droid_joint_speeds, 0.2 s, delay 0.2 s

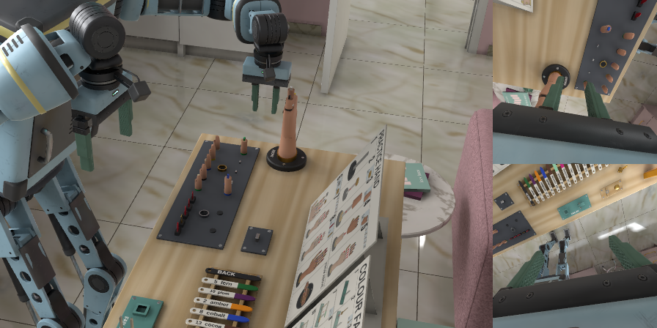R joints 125 59 -78 106 -70 115 -128, 401 -321 430, 0 0 -100, 0 -100 0, 110. L joints 86 54 -68 108 82 -100 -28, 452 289 206, -1 0 -100, -98 -19 1, 36. Torso joints 488. Base. Camera 1004 -1190 1100, -31 77 -56, 92 39 3

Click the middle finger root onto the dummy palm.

[0.00, 0.00, 0.00, 0.00, 0.00, 0.00, 0.00, 0.00, -0.26, -0.29, -0.18, 0.13, -0.33, 0.17, 0.40, 0.67, 0.000, 0.000, 0.000, 0.00]
